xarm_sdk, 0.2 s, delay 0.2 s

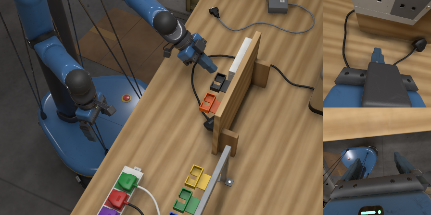R 306 -336 888, 11 3 -99, 9 -100 -2, 94. L 558 -7 923, 75 0 -66, 0 -100 0, 0. Base. Camera 903 -990 2241, -27 49 -83, 90 43 -4
right.set_servo_cartesian([305.6, -336.4, 887.9, -179.0, -6.7, 5.1])
right.set_gripper_position(850)
left.set_servo_cartesian([558.4, -7.4, 922.7, -179.9, -48.7, -0.2])
left.set_gripper_position(0)
base.move(0.0, 0.0, 0.0)

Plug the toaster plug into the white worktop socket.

right.set_servo_cartesian([305.1, -336.1, 887.0, -179.0, -6.6, 5.1])
left.set_servo_cartesian([557.3, -16.0, 922.2, -177.9, -47.3, -3.2])
left.set_gripper_position(362)
base.move(-0.1, 0.0, 0.0)
